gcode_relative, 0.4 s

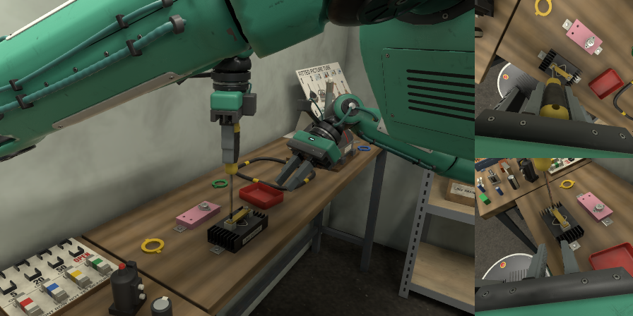R 391 32 102, 2 77 -63, 100 -3 -1, 24. L 403 165 192, 1 2 -100, 71 -70 -1, 31. Camera -116 492 414, 78 -51 -35, -55 -83 0

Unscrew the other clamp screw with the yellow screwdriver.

T2 G91 G1 X0.0 Y-0.9 Z2.5 A-0.4 B0.7 C-42.3 S0.0
